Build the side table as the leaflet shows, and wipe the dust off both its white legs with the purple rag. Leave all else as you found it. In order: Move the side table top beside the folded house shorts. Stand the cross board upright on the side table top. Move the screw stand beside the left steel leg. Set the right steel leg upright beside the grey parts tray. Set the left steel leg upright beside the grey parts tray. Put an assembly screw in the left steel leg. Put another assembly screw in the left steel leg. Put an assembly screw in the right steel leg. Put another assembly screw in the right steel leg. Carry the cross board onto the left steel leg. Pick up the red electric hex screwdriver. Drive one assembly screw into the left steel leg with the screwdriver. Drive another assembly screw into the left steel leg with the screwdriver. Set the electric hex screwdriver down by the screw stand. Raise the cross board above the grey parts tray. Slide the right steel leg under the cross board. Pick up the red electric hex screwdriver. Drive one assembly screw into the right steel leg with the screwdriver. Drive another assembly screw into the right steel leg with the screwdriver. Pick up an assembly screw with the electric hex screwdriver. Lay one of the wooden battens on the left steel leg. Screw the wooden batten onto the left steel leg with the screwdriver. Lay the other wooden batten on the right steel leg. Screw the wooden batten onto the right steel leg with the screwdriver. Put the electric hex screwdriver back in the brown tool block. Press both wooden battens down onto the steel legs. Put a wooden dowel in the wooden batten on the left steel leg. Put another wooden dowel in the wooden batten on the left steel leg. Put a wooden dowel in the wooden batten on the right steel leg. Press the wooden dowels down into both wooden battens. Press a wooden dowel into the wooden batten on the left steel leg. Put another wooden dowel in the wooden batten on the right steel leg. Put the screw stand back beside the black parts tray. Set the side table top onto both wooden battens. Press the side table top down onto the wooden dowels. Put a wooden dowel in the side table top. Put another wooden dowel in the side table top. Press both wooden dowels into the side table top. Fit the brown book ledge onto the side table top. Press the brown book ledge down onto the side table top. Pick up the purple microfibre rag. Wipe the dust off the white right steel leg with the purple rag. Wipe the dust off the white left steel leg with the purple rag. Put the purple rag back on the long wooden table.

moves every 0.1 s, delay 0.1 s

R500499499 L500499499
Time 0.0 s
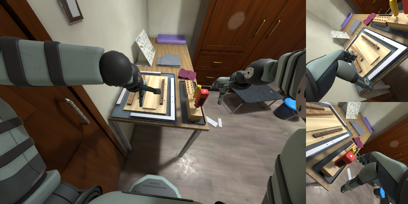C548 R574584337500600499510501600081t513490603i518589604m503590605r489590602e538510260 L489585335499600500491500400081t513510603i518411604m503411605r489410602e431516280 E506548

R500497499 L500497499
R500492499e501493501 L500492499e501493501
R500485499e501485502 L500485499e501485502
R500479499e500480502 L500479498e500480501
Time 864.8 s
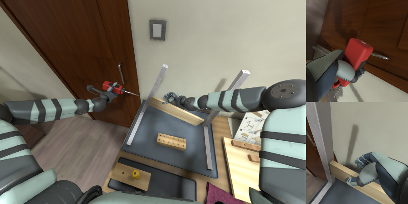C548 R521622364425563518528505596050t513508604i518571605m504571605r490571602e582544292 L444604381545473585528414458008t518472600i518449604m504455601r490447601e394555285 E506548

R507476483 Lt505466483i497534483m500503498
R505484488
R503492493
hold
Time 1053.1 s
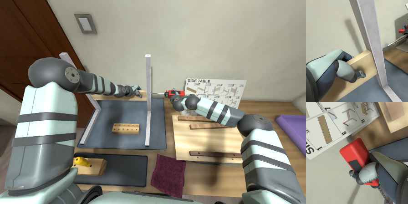C549 R537621383494486599503599514006t516528600i516550602m504543601r490550601e595583288 L482629378546588510494514401010t510481604i517458604m504459605r490460601e446537297 E506548

hold
hold
R495500498
hold
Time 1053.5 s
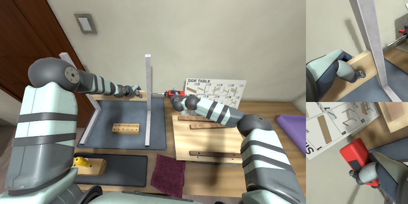C549 R537621383494486599503599514006t516528600i516550602m504543601r490550601e594583288 L482629378546588510494514401010t510481604i517458604m504459605r490460601e446537297 E506548

R495500497
hold
hold
R495501497
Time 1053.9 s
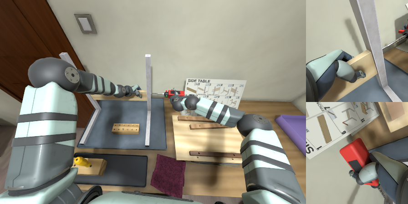C549 R537621383494486599503599514006t516528600i516550602m504543601r490550601e594583289 L482629378546588510494514401010t510480604i517458604m504459605r490460601e446537297 E506548

hold
hold
Rt501534482
hold
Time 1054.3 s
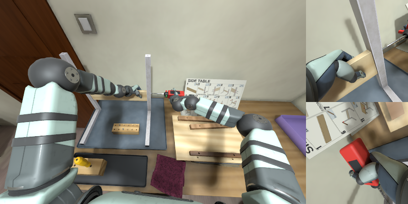C549 R537621383494486599503599515006t516528600i516550602m504543601r490550601e594583289 L482629378546588510494514401010t510480604i517458604m504459605r490460601e446537297 E506548

R495500497
hold
hold
R495501498
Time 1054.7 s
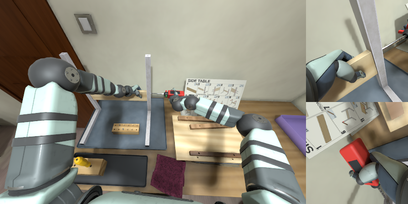C549 R536621383494486599503599515006t516527600i516550602m504543601r490550601e594583289 L482629378546588510494514401010t510480604i517458604m504459605r490460601e446537297 E506548

hold
R495501497
hold
hold
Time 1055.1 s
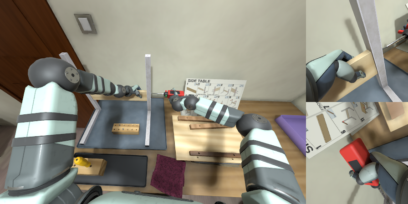C549 R536621383494486599503599515006t516527600i516550602m504543601r490550601e594583289 L482629378546588510494514401010t510480604i517458604m504459605r490460601e446537297 E506548

R495501497
hold
hold
hold
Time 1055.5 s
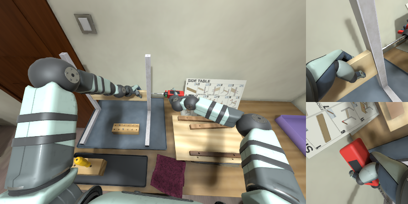C549 R536621383494485599503599515006t516527600i516550602m504543601r490550601e593583289 L482629378546588510494514401010t510480604i517458604m504459605r490460601e446537297 E506548

hold
Lm500511494r502513491
hold
hold
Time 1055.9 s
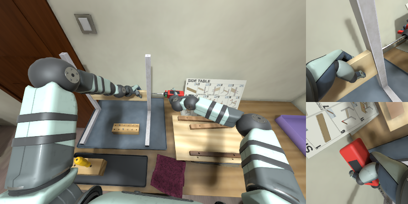C549 R536621383494485599503599515006t516527600i516550602m504543601r490550601e593583289 L482629378546588510494514401010t510480604i517458604m504459605r490460601e446537297 E506548

hold
hold
hold
R496501497
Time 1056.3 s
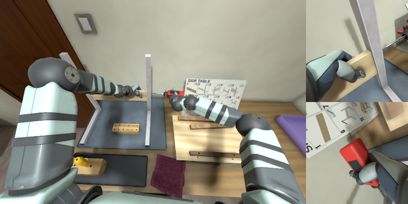C549 R536621383494485599503599515006t516527600i516550602m504543601r490550601e593583289 L482629378546588510494514401010t510480604i517458604m503458605r490460601e446537297 E506548

R495501497
hold
hold
hold
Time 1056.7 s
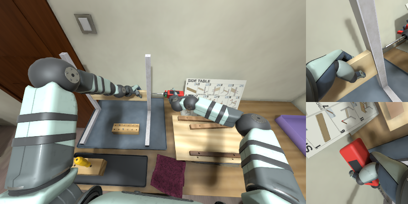C549 R536621383494485599503599515006t516527600i516550602m504543601r490550601e593583289 L482629378546588510494514401010t510480604i517458604m503458605r490460601e446537297 E506548

R495501497
hold
R495501497
hold
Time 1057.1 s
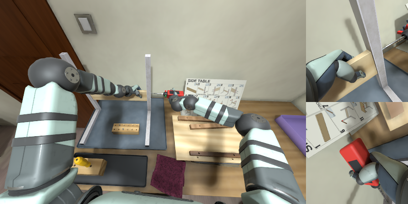C549 R535621383494485599503599515006t516527600i516550602m504543601r490550601e593583289 L482629378546588510494514401010t510480604i517458604m503458605r490460601e446537297 E506548

R495501497
L507499496
R495501497
R494501497 Lt511449467m501512493
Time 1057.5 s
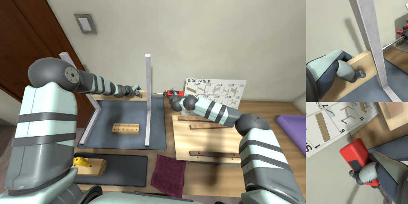C549 R535621383494485599503599515006t516527600i516550602m504543601r490550601e593583289 L482629378546588510494514401010t510480604i517458604m503458605r490460601e446537297 E506548

hold
hold
Rt502535481i500479491m500497499
R494501496
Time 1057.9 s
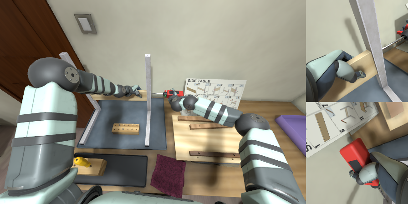C549 R535621383494485599502599515007t516527601i517550602m504543601r490550601e593583289 L482629378546588510494514401010t510480604i517457604m503458605r490460601e446537297 E506548

hold
hold
R495500497i498480492m500496498
hold
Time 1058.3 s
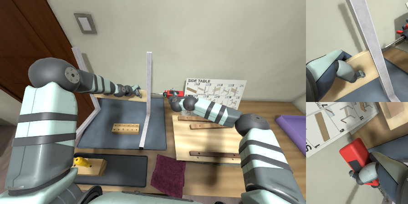C549 R535621382494485599503599516007t516527601i518550602m504543602r490550601e593583289 L482629378546588507494512401010t510479604i517456605m503457606r490458602e446538297 E506548

hold
Lt511450468i499525485m501514491r502515490
hold
hold
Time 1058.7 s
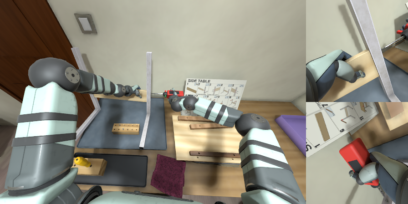C549 R535621382494485599503599515007t516527601i518551603m504543601r490550601e593583289 L482629378546588508494512401010t509479604i517456605m504457606r490458602e446538297 E506548

R494501497
hold
hold
R493501496
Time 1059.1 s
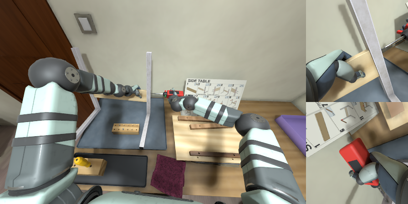C549 R535621383494485599503599515007t516527601i518550603m504543601r490550601e593583289 L482629378546588508494512401010t509479604i517456605m504457606r491458602e446538297 E506548

hold
hold
R493501497i498478490
hold
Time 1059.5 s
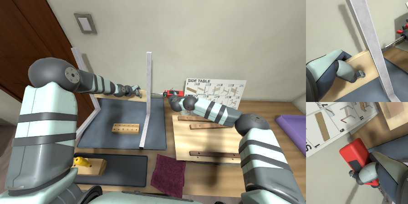C549 R535621383494485599503599515007t516527601i518550603m504543601r490550601e593583289 L482629378546588508494512401010t509479604i517456605m504457606r491458602e446538297 E506548

R492500496
R492500496
hold
hold
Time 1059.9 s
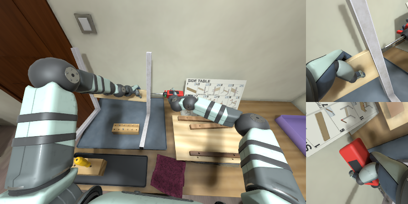C549 R535621383494485599503599515007t516527601i518550602m504543601r490550601e593583289 L482629378546588508494512401010t509479604i517456605m504457606r491458602e446537297 E506548

hold
hold
hold
hold
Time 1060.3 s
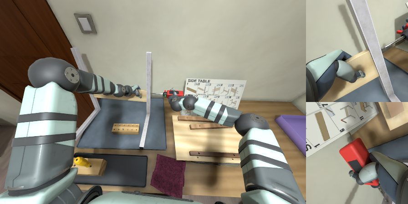C549 R535621383494485599503599515007t516527601i518550602m504543601r490550601e592583289 L482629378546588508494512401010t509479604i517456605m504457606r491458602e446537297 E506548

R496501496 L507498497
R499501496 L506498497
R503501496 L505498497
R507501497t503535480 L504498497
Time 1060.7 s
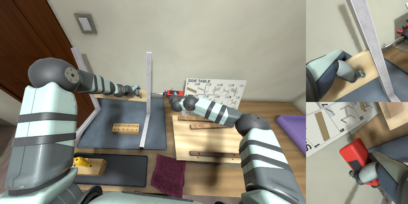C549 R535621382494485599502599515007t516527601i518550602m504543601r490550601e594583289 L482629378546588508493512401010t510479604i517456605m504457606r491458602e446538297 E506548

R510501497 L503498497
R512502497
R514502498
R511500499
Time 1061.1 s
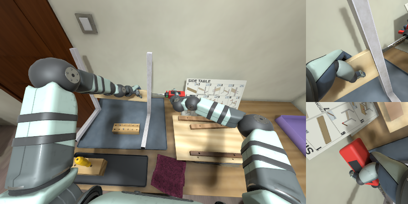C549 R538622382494486599503599514006t516528600i518550602m504543602r490551601e595583288 L483629378547588508493513401010t510479604i517456605m504457606r491458602e447538297 E506548

R507499499 L502499498
Li499523486r501512491
hold
hold
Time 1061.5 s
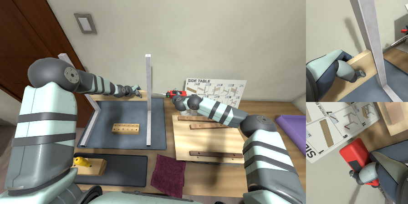C549 R540622382494488599503599513006t516528600i518550602m504543602r490551601e596583287 L482629378547588509494514401009t511480604i517457605m504458605r491459600e446538297 E506548

hold
hold
hold
hold
